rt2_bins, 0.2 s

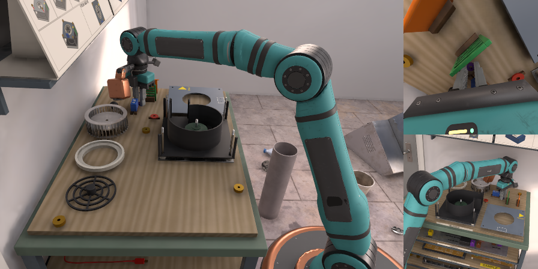R 804 -376 28, 0 0 -100, -92 39 0, 16. Camera 528 585 560, 3 -83 -56, -99 -8 7

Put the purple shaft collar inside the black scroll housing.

0 126 128 135 128 128 128 229
